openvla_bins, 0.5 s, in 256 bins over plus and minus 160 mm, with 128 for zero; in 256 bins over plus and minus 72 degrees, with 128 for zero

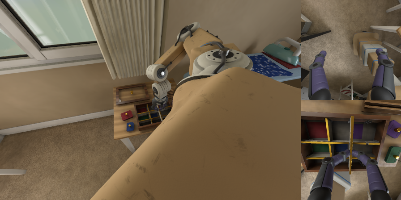R 58 59 667, 3 50 86, 97 -22 9, 0, tips 0 -8 145, 0 7 146. L -420 322 178, 0 59 81, 53 -68 50, 126, tips 0 75 146, 0 -74 147. Base. Head -58 54. Camera 655, 0 -59 -81

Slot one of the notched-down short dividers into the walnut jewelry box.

128 132 134 119 130 127 0 128 128 128 128 128 128 128 128 128 128 128 128 255 128 128 128 128 128 128 128 128 128 128 128
